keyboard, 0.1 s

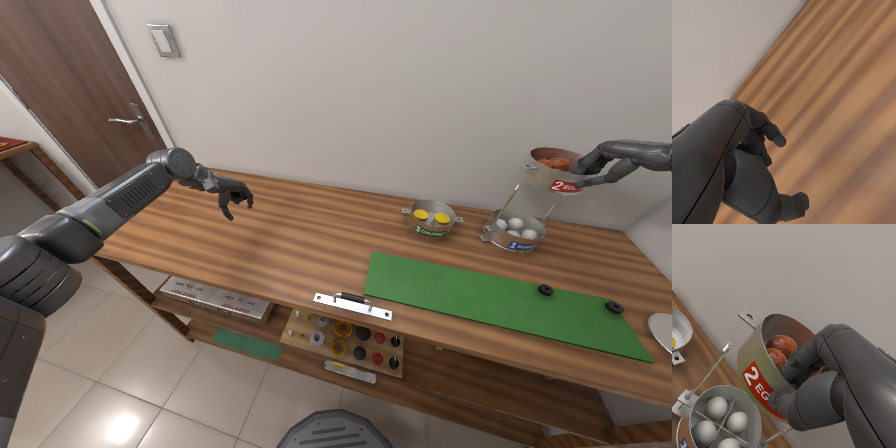R 569 280 453, -7 94 32, -22 -33 92, 0, tips 16 38 124, 21 51 126, 5 48 122, -13 48 122, -28 57 109. L -293 441 533, 0 100 0, -57 0 -82, 35, tips 15 -12 124, 15 -81 125, 6 -43 74, -10 -40 66, -21 -39 60. Base. Head -6 39. Camera 539, 0 68 73, 100 0 0

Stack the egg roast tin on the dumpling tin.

R> d2 f10
